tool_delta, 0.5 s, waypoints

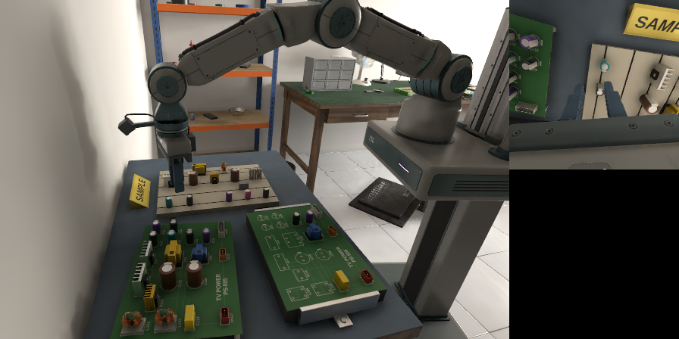R -163 338 583, 0 100 0, -46 0 89, 27. Camera 423, 2 45 89, 100 -4 0

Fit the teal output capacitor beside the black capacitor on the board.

R525522525500500527500
